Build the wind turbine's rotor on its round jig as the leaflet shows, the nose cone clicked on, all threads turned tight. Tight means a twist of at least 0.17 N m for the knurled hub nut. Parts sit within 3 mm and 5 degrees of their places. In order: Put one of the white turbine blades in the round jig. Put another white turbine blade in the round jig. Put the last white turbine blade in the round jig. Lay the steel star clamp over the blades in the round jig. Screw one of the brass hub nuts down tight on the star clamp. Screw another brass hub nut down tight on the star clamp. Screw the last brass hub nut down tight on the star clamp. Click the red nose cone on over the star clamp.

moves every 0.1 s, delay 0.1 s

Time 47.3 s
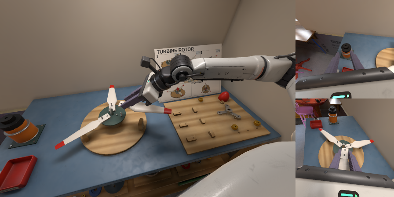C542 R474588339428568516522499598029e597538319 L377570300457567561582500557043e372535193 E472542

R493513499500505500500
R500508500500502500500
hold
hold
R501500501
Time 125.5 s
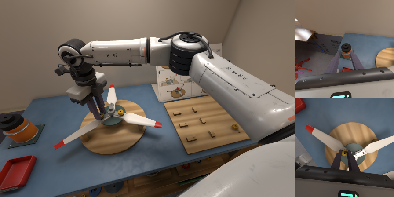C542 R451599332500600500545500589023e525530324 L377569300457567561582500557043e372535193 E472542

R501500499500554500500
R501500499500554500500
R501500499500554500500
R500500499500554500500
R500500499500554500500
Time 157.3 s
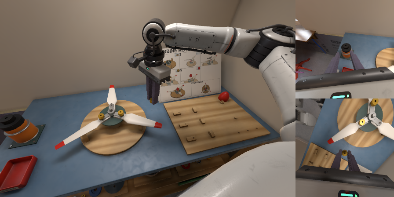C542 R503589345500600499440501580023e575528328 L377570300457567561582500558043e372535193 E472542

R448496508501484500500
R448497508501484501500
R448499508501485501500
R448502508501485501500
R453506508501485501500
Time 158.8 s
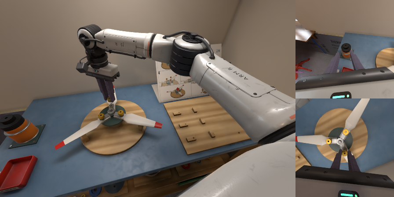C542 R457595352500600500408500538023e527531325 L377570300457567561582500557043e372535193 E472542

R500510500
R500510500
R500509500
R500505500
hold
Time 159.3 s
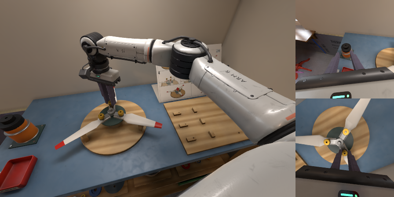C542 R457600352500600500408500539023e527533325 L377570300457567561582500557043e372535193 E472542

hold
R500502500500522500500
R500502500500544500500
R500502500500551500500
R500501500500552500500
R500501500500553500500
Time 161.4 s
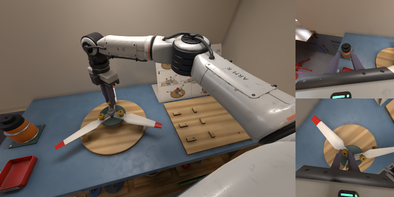C542 R457600352500600500573500432023e527531325 L377570300457567561582500557043e372535193 E472542

R499500499500552500500
R499500499500548500500
R499500499500530500500
hold
hold
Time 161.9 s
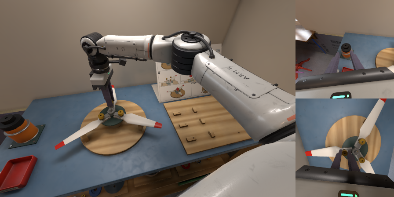C542 R457600352500600500497500400023e527530325 L377570300457567561582500557043e372535193 E472542

hold
R499500499500500500510
R499500499500500500509
hold
hold
hold
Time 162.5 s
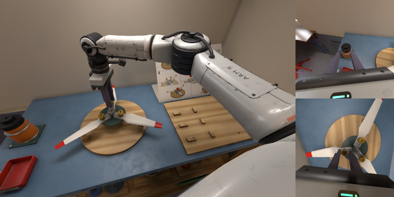C542 R457600352500600500495500400032e527530325 L377570300457567561582500557043e372535193 E472542

hold
R500501501500487500500
R500500501500466500500
R500500500500451500500
R501500500500447500500
R500500500500446500500
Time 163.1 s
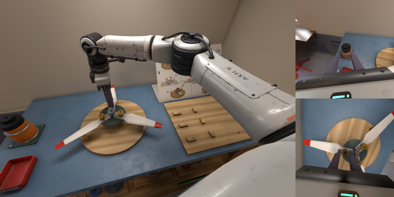C542 R457600352500600500539500408032e527530325 L377570300457567561582500557043e372535193 E472542

R500500500500446500500
R500500500500446500500
R500500500500446500500
R500500500500446500500
R500500500500446500500
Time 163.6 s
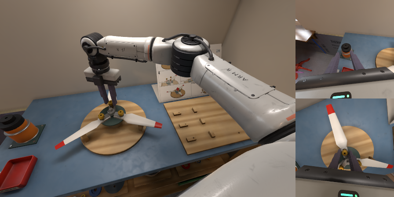C542 R457600352500600500599500486032e527532325 L377570300457567561582500557043e372535193 E472542

R500500500500446500500
R500500500500446500500
R500500500500446500500
R500500500500446500500
R500500500500446500500
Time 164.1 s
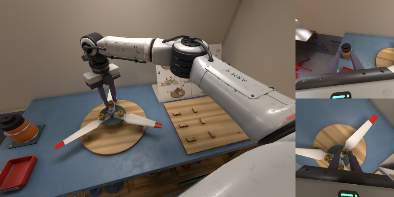C542 R457600352500600500563500577032e527533325 L377570300457567561582500557043e372535193 E472542

R500500500500446500500
R500500500500446500500
R500500500500446500500
R500500500500446500500
R500500500500446500500
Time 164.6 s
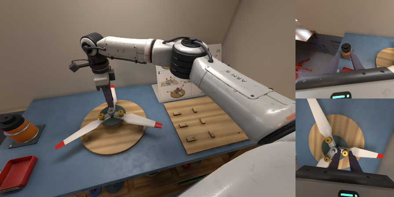C542 R457600352500600500466500594032e527533325 L377570300457567561582500557043e372535193 E472542

R500500501500446500500
R500500501500446500500
R500500500500446500500
R500501499500446500500
R500500500500446499500
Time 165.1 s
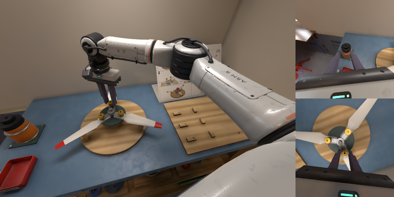C542 R457600352499600500402499519032e527534325 L377570300457567561582500557043e372535193 E472542

R500500500500446499500
R500500500500446500500
R500500500500446500500
R500500500500459500500
R500500500500480500500
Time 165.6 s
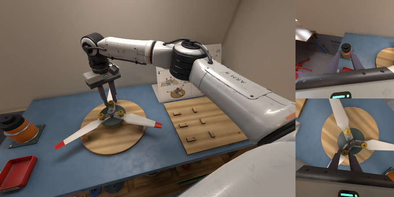C542 R457600352500600500433500426032e527535325 L377570300457567561582500557043e372535193 E472542

hold
hold
R500500500500501500468
hold
hold
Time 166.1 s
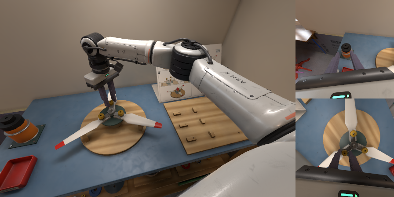C542 R457600352500600500447500415032e527535325 L377570300457567561582500557043e372535193 E472542

hold
hold
hold
R500500500500512500500
R500500500500534500500
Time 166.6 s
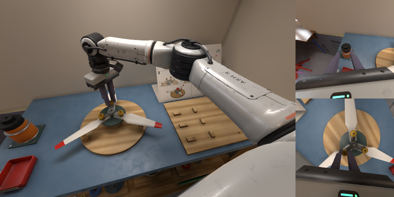C542 R457600352500600500446500416023e527535325 L377570300457567561582500557043e372535193 E472542

R500500500500549500500e498495500
R500500500500553500500
R500500500500554500500
R500500500500554500500
R500500500500554500500
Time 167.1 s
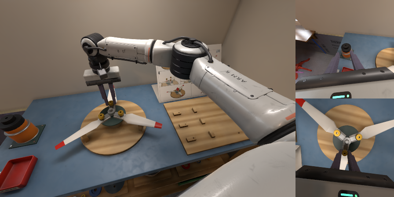C542 R457600352500600500401500485023e527534325 L377570300457567561582500557043e372535193 E472542

R500500500500554500500
R500500500500554500500
R500500500500554500500
R500500500500554500500
R500500499500554500500
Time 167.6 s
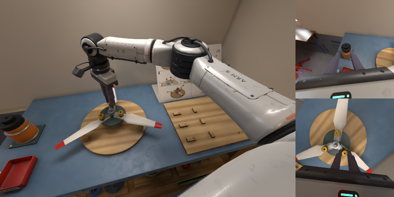C542 R457600352500600500436500577023e527533325 L377570300457567561582500557043e372535193 E472542

R500500499500554500500
R500500499500554500500
R500500499500554500500
R500500499500554500500
R500500499500554500500
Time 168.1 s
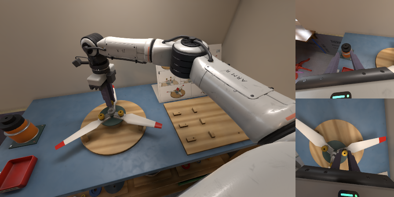C542 R457600352500600500533500595023e527533325 L377570300457567561582500557043e372535193 E472542

R500500499500554500500
R500500499500554500500
R500500499500554500500
R500500499500554500500
R500500499500554500500e501494499
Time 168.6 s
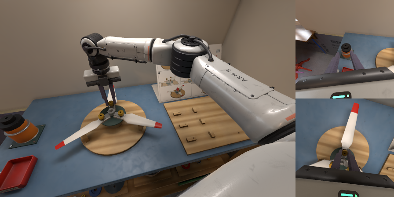C542 R457600352500600500598500521023e527532325 L377570300457567561582500557043e372535193 E472542

R500500499500554500500
R500500499500554500500
R500500499500554500500
R500500499500554500500
R500500499500554500500
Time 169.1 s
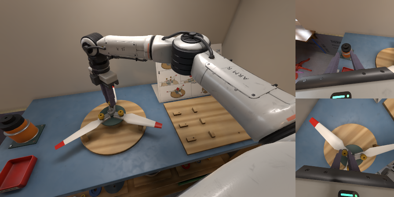C542 R457600352500600500568500427023e527530325 L377570300457567561582500557043e372535193 E472542

R500500499500554500500
R500500499500542500500
R500500499500520500500
hold
hold
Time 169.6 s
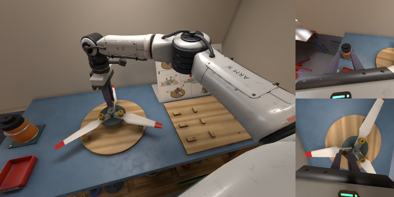C542 R457600352500600500496500400023e527529324 L377570300457567561582500557043e372535193 E472542

R500500499500499500510
R500500499500499500509
hold
hold
R500500501500496500500
R500500501500477500500
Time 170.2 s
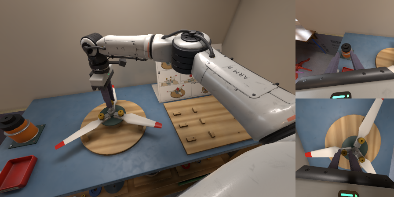C542 R457600352500600500497500400032e527529325 L377570300457567561582500557043e372535193 E472542

R500500500500457500500
R500500500500448500500
R500500500500446500500
R500500500500446500500
R500500500500446500500
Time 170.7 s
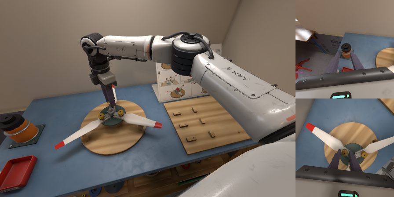C542 R457600352500600500573500431032e527530325 L377570300457567561582500557043e372535193 E472542

R500500501500446500500
R500500500500446500500
R500500500500446500500
R500500500500446501500
R500500500500446501500
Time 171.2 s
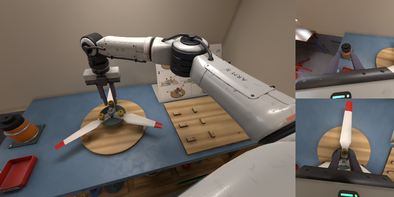C542 R457600352500600500596500527032e527531325 L377570300457567561582500557043e372535193 E472542

R500500500500446500500
R500500500500446500500
R499500500500446500500
R500500500500446500500
R500500500500446500500
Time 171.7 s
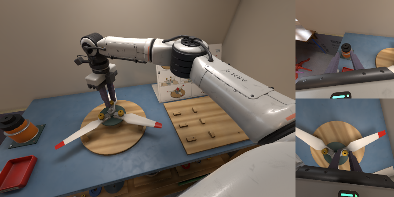C542 R457600352500600500527500596032e527533325 L377570300457567561582500557043e372535193 E472542

R500500500500446500500
R500500500500446500500
R500500500500446500500
R500500500500446500500
R500500500500446500500
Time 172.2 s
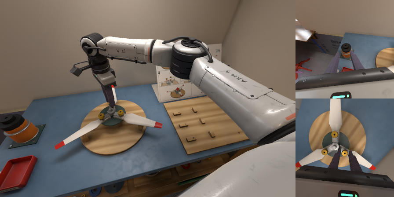C542 R457600352500600500431500573032e527533325 L377570300457567561582500557043e372535193 E472542

R500500500500446500500
R500500500500446500500
R500500500500446500500
R500500500500446500500
R500500500500446500500
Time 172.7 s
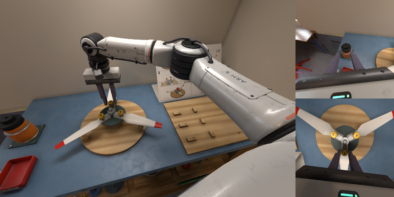C542 R457600352500600500402500478032e527534325 L377570300457567561582500557043e372535193 E472542

R500500500500447500500
R500500500500450500500
R500500500500469499500
R500500500500489499500
hold
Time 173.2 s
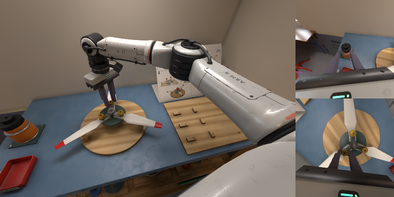C542 R457600352500600500446500416032e527535325 L377570300457567561582500557043e372535193 E472542

R500500500501500500468
hold
hold
hold
R500500500499504501500
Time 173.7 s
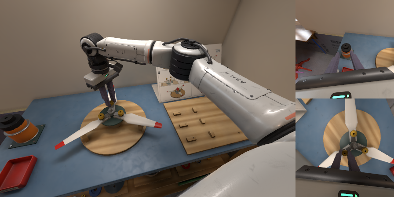C542 R457600352500600501447501415023e527534325 L377570300457567561582500557043e372535193 E472542

R500500500499523501500
R500500500500543500500
R500500500500552500500
R500500500500554500500
R500500500500554500500
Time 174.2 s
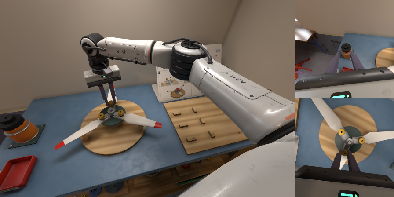C542 R457600352500600500407500465023e527534325 L377570300457567561582500557043e372535193 E472542

R500500500500554500500e499496500
R500500500500554500500
R500500500500554500500
R500500500500554500500
R500500500500554500500
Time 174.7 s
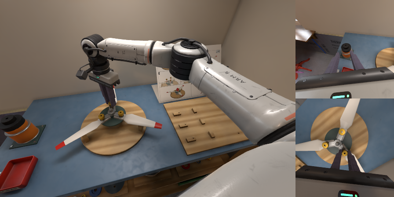C542 R457601352500600500421500562023e527534325 L377571300457567561582500557043e372535193 E472542

R500500500500554500500
R500500500500554500500
R500500500500554500500
R500500500500555500500
R500500499500555500500
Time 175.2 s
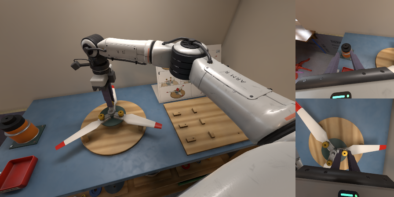C542 R457601352500600500512500599023e527534325 L377570300457567561582500557043e372535193 E472542

R500500499500554500500
R500500499500554500500
R500500499500554500500e500494499
R500500499500554500500
R500500499500554500500
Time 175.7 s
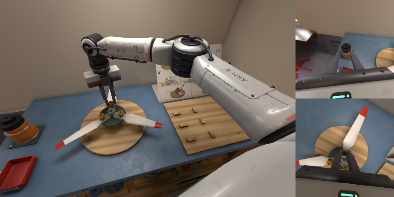C542 R457600352500600500592500540023e527532325 L377570300457567561582500557043e372535193 E472542

R500500499500554500500
R500500499500554500500
R500500499500554500500
R500500499500554500500
R500500499500553500500
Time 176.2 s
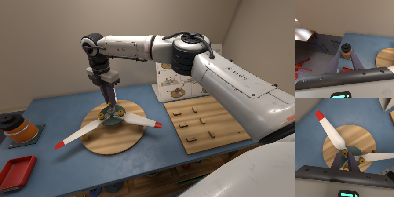C542 R457600352500600500582500442023e527530325 L377569300457567561582500557043e372535193 E472542

R500500499500553500500
R500500499500554500500
R500500499500551500500
R500500499500531500500
R500500499500511500500
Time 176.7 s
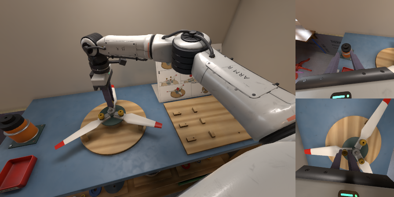C542 R457600352500600500500500400023e527529324 L377569300457567561582500557043e372535193 E472542

hold
hold
R500500499500499500510
R500500499500499500509
hold
hold
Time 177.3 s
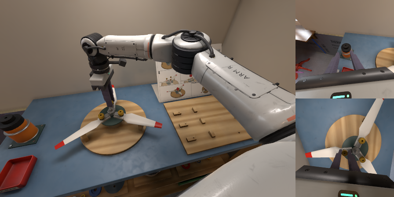C542 R457600352500600500496500400033e527529324 L377569300457567561582500557043e372535193 E472542

R500500501500496500500
R500500501500477500500
R500500500500457500500
R500500500500448500500
R500500500500446500500
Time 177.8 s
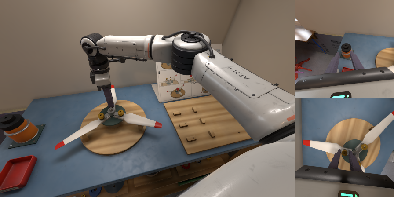C542 R457600352500600500539500408032e527530325 L377569300457567561582500557043e372535193 E472542

R500500500500446500500
R500500501500446500500
R500500501500446500500
R499500500500446500500
R500500500500446500500
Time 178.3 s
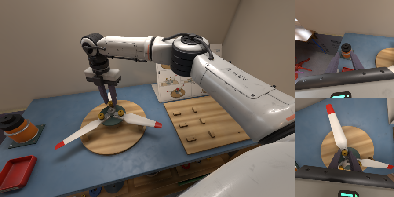C542 R457600352500600500599500486032e527531325 L377569300457567561582500557043e372535193 E472542

R500500500500446500500
R500500500500446500500
R500500500500446500500
R500500500500446500500
R500500500500446500500
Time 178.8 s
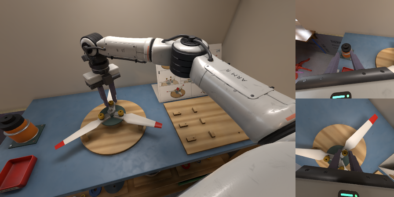C542 R457600352500600500563500577032e527532325 L377569300457567561582500557043e372535193 E472542

R500500500500446500500
R500500500500446500500
R500500500500446500500
R500500500500446500500
R500500500500446500500
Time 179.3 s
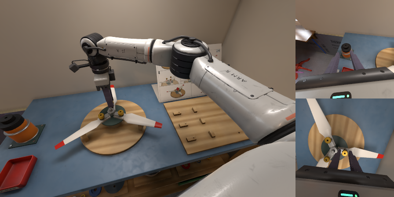C542 R457600352500600500466500594032e527533325 L377569300457567561582500557043e372535193 E472542

R500500500500446500500
R500500500500446500500
R500500500500446500500
R500500500500446499500
R500500500500446499500
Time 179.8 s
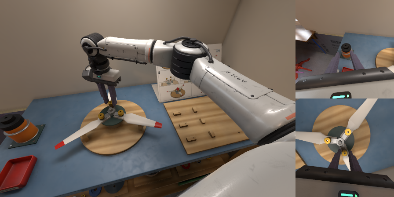C542 R457600352500600500402500519032e527534325 L377569300457567561582500557043e372535193 E472542

R500500500500446500500
R500500500500446500500
R500500500500446500500
R500500500500450500500
R500500500500469500500
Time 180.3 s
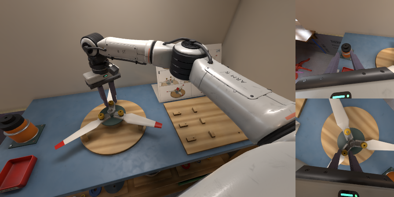C542 R457600352500600500432500427032e527534325 L377569300457567561582500557043e372535193 E472542

hold
hold
R500500500500500500468
hold
hold
hold
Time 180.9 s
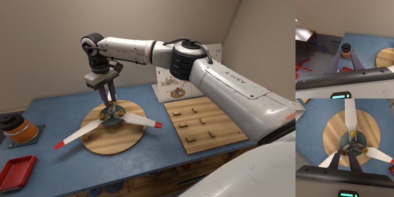C542 R457600352500600500447500415028e527535325 L377569300457567561582500557043e372535193 E472542

hold
hold
R500500499500504500500
R500500499500523500500
R500500499500543500500
R500500499500552500500
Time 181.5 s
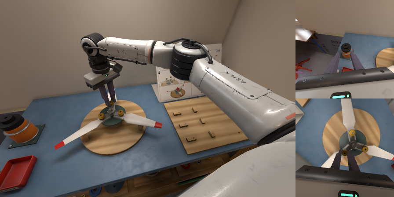C542 R457600352500600500435500424023e527534325 L377569300457567561582500557043e372535193 E472542

R500500499500554500500
R500500499500555500500e498496500
R500500499500555500500
R500500499500554500500
R500500499500554500500
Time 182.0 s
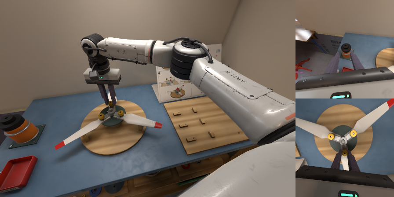C542 R457601352500600500401500516023e527534325 L377570300457567561582500557043e372535193 E472542

R500500499500554500500
R500500499500554500500
R500500499500554500500
R500500499500554500500
R500500499500554500500
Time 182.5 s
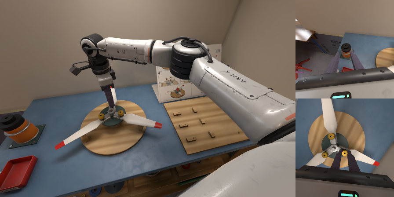C542 R457601352500600500462500593023e527534325 L377570300457567561582500557043e372535193 E472542

R500500499500554500500
R500500499500554501500
R500500499500554501500
R500500499500554500500
R500500499500554500500e500494499
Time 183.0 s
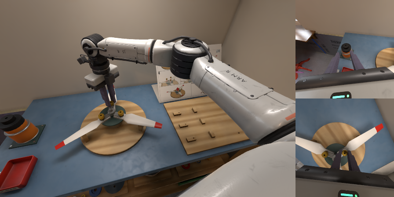C542 R457601352500600500560500580023e527533325 L377570300457567561582500557043e372535193 E472542

R500500499500554500500
R500500499500554500500
R500500499500554500500
R500500499500554500500
R500500499500554500500
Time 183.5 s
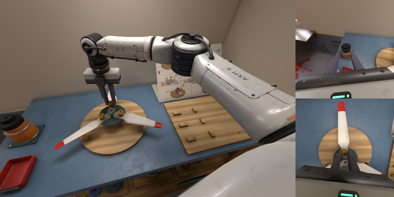C542 R457600352500600500600500490023e527531325 L377569300457567561582500557043e372535193 E472542

R500500499500554500500
R500500499500554500500
R500500499500554500500
R500500499500554500500
R500500499500550500500
